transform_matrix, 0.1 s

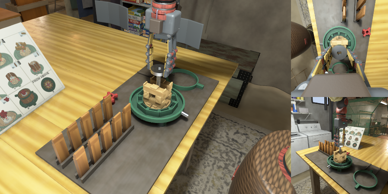R 540 57 207, 0 0 -100, 99 14 0, 55. Camera 196 548 558, 49 -60 -63, -76 -64 2
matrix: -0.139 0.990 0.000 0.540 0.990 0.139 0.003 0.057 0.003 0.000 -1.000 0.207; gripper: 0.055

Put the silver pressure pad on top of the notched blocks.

matrix: -0.139 0.990 0.000 0.540 0.990 0.139 0.004 0.057 0.003 0.001 -1.000 0.190; gripper: 0.046
